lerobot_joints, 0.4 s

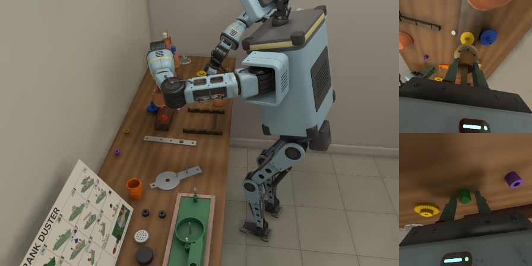R joints 111 30 -125 106 55 -45 70, 507 -123 842, 38 16 -91, -41 91 0, 43. L joints 99 40 -75 90 87 -84 -18, 559 187 1005, 11 -24 -96, 91 41 0, 31. Torso joints 467. Base. Camera -331 1301 1877, 40 -64 -65, -86 -51 -2
{"right_j1.pos": 111.5, "right_j2.pos": 30.3, "right_j3.pos": -125.2, "right_j4.pos": 105.6, "right_j5.pos": 55.0, "right_j6.pos": -45.2, "right_j7.pos": 70.3, "right_grip.pos": 39, "left_j1.pos": 98.8, "left_j2.pos": 40.2, "left_j3.pos": -75.4, "left_j4.pos": 90.1, "left_j5.pos": 86.8, "left_j6.pos": -83.6, "left_j7.pos": -17.5, "left_grip.pos": 29, "t1.pos": 466.6, "forward.pos": 0.0, "left.pos": 0.0, "turn_left.pos": 0.0}

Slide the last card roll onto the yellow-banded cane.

{"right_j1.pos": 111.0, "right_j2.pos": 30.2, "right_j3.pos": -125.2, "right_j4.pos": 105.3, "right_j5.pos": 54.5, "right_j6.pos": -45.0, "right_j7.pos": 70.5, "right_grip.pos": 39, "left_j1.pos": 98.5, "left_j2.pos": 40.2, "left_j3.pos": -75.5, "left_j4.pos": 90.2, "left_j5.pos": 86.6, "left_j6.pos": -83.3, "left_j7.pos": -17.6, "left_grip.pos": 28, "t1.pos": 466.7, "forward.pos": 0.1, "left.pos": 0.2, "turn_left.pos": 0.0}
